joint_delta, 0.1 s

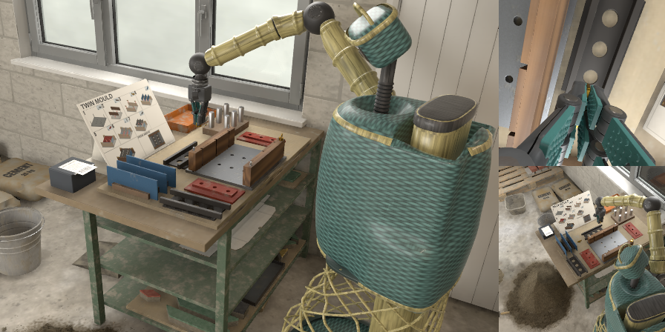R joints 132 13 32 84 -37 -61 -67, 848 -100 914, 0 0 -100, 98 19 0, 4. Torso joints 486. Base. Camera -481 1338 1654, 54 -72 -43, -79 -61 5

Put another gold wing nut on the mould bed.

R520542478536483506483496 B500500500
